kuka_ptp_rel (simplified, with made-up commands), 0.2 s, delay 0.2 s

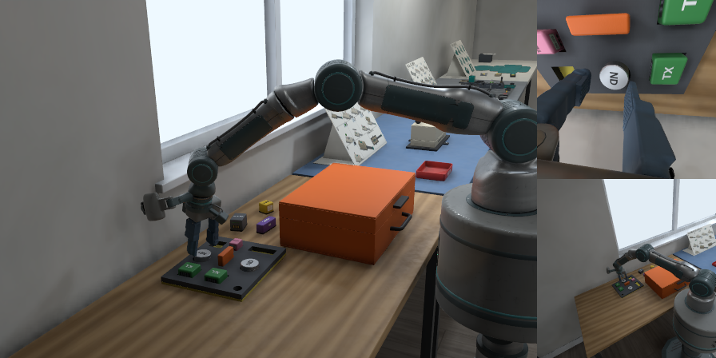R joints -31 69 58 -12 42 46, 708 373 54, 25 -1 -97, 11 99 2, 54. Torso joints 251. Base. Camera -247 1276 685, 58 -75 -32, -80 -60 -3

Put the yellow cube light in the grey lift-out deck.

PTP_REL {A1 3.50, A2 -2.42, A3 3.53, A4 0.80, A5 -1.21, A6 -3.66}
GRIP(48.9)
